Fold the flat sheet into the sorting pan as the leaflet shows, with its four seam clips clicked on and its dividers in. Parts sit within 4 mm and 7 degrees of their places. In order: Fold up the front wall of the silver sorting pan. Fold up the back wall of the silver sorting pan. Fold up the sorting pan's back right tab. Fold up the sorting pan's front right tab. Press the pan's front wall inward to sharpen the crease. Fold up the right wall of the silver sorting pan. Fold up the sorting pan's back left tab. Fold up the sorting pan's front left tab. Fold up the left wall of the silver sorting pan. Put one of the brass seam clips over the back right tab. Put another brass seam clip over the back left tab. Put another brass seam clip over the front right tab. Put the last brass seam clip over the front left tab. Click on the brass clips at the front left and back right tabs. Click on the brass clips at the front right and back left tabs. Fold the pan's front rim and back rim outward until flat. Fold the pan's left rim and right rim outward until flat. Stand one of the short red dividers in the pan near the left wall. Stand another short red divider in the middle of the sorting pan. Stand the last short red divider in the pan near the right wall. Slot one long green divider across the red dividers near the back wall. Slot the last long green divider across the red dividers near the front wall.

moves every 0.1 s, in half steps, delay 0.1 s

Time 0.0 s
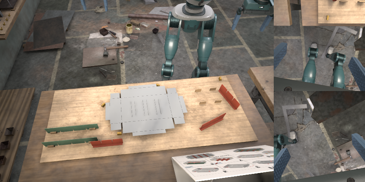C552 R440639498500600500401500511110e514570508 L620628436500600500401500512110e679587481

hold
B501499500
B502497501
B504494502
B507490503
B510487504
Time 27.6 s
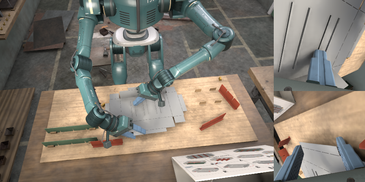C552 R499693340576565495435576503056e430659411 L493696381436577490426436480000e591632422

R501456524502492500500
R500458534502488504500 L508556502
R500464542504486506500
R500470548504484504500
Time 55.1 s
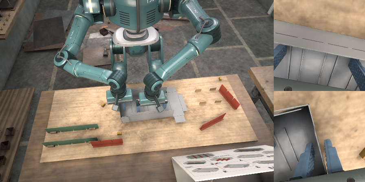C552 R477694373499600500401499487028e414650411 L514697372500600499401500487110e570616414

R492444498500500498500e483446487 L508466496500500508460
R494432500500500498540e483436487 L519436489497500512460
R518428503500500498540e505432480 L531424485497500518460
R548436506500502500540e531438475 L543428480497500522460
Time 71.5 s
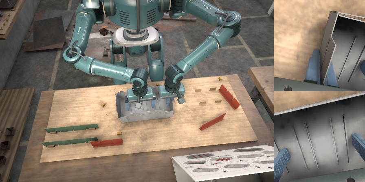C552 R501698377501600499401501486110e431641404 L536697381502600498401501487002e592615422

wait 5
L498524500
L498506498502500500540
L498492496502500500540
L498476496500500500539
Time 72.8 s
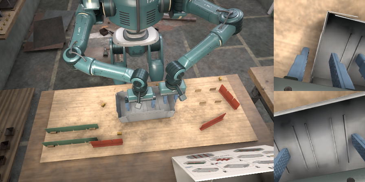C552 R501698377501600500401501486110e431641404 L537689381501600499401501487044e594609424

R502452500 L524434507e527466525
R502426500 L539432520500502502500e538468536
R502424500 L559450533500504500500
R500430496500502500460 L576472544502506500500
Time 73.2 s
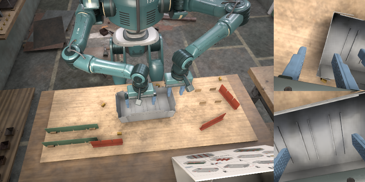C552 R501689377501600500401501486110e431636403 L542675383500600499401500488046e599604430

R497440476500514500460 L586484550502508500500
R490454451500526500460 L588490550500508500500
R487468437500532500460 L588494550500506498500
R487480431500536500460 L588496552502506498500e556514585
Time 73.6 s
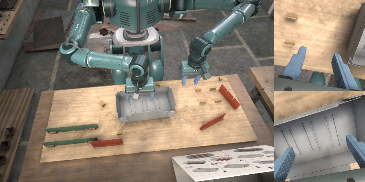C552 R500675371501600500400501496087e432629402 L560670393499600499400499493046e615604445

R489484435500538500468 L588500552502508500500e548518586
R487486441498538500500 L588504550500508500500e544524592
R486488447498536500500 L588512550500508498500
R486492453498536500500 L586520550502508498500
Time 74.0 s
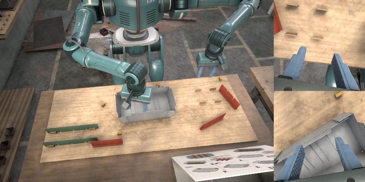C552 R497671357501600501403501525051e437625401 L580670405499600499400499498046e626608465

R488494459498536500500 L582532550502506500500
R488494465500538500500 L580542548500504500500
R485496469500538500500 L576548546500504498500
R485500473498536500500 L570550541
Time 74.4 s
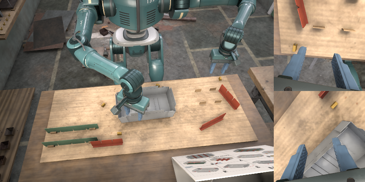C552 R493669347501600501416500554046e443623401 L600678417499600499400499504046e631620488

R485502475498536500500 L559544533500502498500
R485502477500536500500 L543534524
R485502481500536500500 L523518513
R485504483498538500500 L508506504
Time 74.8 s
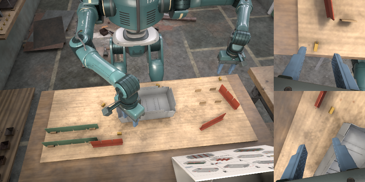C552 R490669342501600500434500575046e445622401 L612686424500600499400500505046e631624497

R483510485498538500500
R478516489500536500500
R478522495500536500500
R476530499500536500500
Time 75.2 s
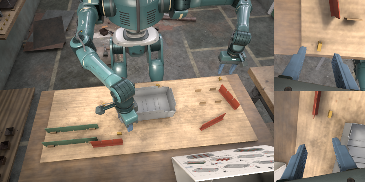C552 R486671339501600500459500591046e443623401 L612686424500600499400500505046e631624497

R470548509500536500500
R465562520500536500500
R467560522500530498500
R473548519500524498500
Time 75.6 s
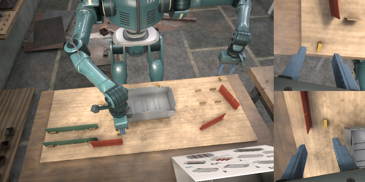C552 R479682342500600500485500599046e432631402 L612686424500600499400500505046e631624497

R485528511500514500500
hold
hold
R500500500
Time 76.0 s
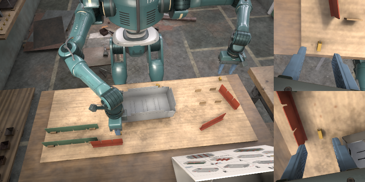C552 R476687344501600500493500600046e429633403 L612686424500600499400500505046e631624497

hold
hold
R500500502
R500498504 L500498502
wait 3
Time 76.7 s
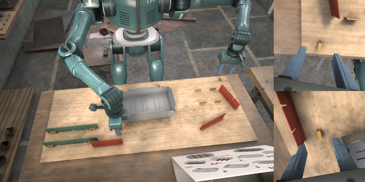C552 R476687345501600500493500600046e429633403 L612686424500600499400500505046e631624497

R500504500500498500480
R502508500500496500500
R502516500500496500500
R502520498
R502528498500498500500
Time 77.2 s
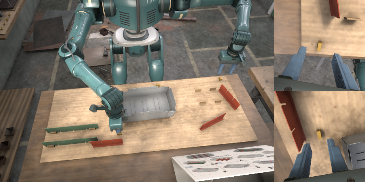C552 R476690345501600500491500600026e429634403 L612686424500600499400500505046e631624497

R500536500
R500538500
R500536500
R500536500
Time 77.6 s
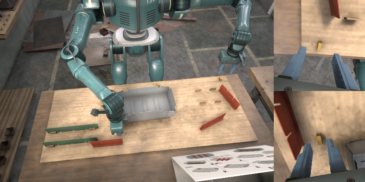C552 R477697344501600500490500600026e431638403 L612686424500600499400500505046e631624497

R500534500
R500520500
hold
hold
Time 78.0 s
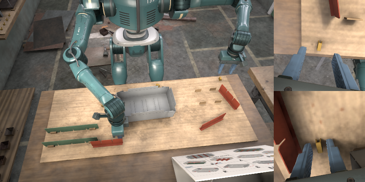C552 R477703345501600500490500600026e431640404 L612686424500600499400500505046e631624497

R500500500500500500474
hold
hold
hold
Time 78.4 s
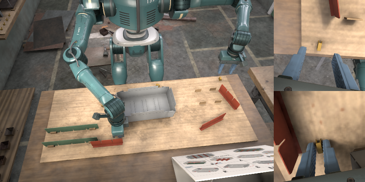C552 R477703345501600500490500600010e431640404 L612686424500600499400500505046e631624497

hold
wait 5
R500476500
R502450502
R506428510
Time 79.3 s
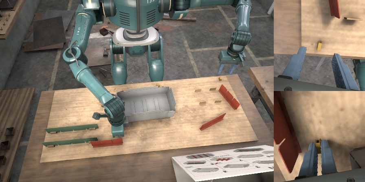C552 R477699344501600500490500600008e430637403 L612686424500600499400500505046e631624497

R509418518500498500500
R517418531
R524432543500496500500e486482499
R526462547
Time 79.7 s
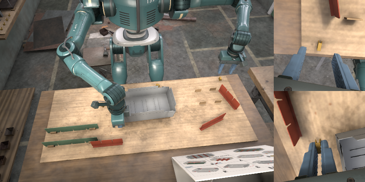C552 R480682350501600499489501599008e426631403 L612686424500600499400500505046e631624497

R522490543502498500500
R515500525502498500500
R506500508
hold
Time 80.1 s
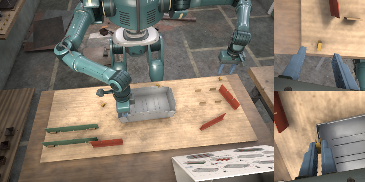C552 R484679357501600500487500599008e425632403 L612686424500600499400500505046e631624497

hold
R498516498 L498526504500498500480
R498528498 L498550508500496500500
R498526498 L498554508500496500500
